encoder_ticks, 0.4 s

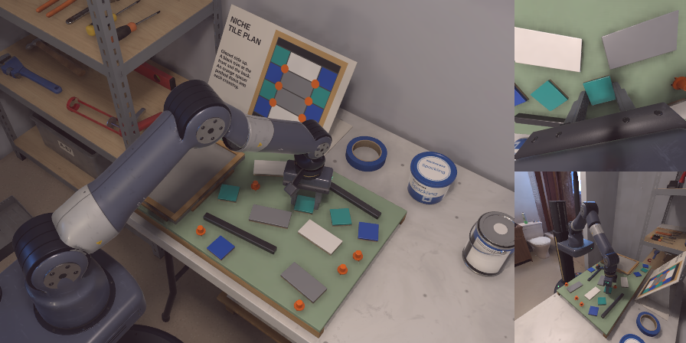R joints 21 64 59 0 57 -43, 600 -212 797, 0 0 -100, -38 93 0, 47. Torso joints 491. Base. Camera -158 -632 1917, 52 39 -76, 60 -80 0
2292,2781,2718,2047,2693,1554,47,491,0,0,2048

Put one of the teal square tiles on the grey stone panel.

2280,2718,2768,2046,2707,1584,37,491,0,0,2048
